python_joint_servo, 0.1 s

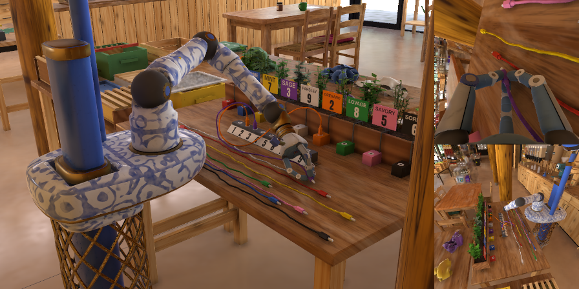R joints -34 76 -51 109 -6 27 -66, 430 -260 847, -18 -81 -56, 13 55 -83, 6, tips 0 -14 144, 8 4 144, -10 5 145. Torso joints 576. Base. Camera -537 -1203 1505, 52 77 -38, 82 -57 -4
arm.servo_j([-0.588, 1.322, -0.899, 1.899, -0.108, 0.473, -1.149])
arm.gripper.move(0.006)
arm.move_thumb(0.000, -0.014, 0.144)
arm.move_index(0.008, 0.004, 0.144)
arm.move_middle(-0.010, 0.005, 0.145)
torso.move(0.576)
base.move(0.000, 0.000, 0.000)

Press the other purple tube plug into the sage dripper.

arm.servo_j([-0.540, 1.198, -0.885, 1.946, -0.125, 0.437, -1.216])
arm.gripper.move(0.036)
arm.move_thumb(0.000, 0.014, 0.124)
arm.move_index(-0.028, -0.016, 0.107)
arm.move_middle(0.027, -0.016, 0.108)
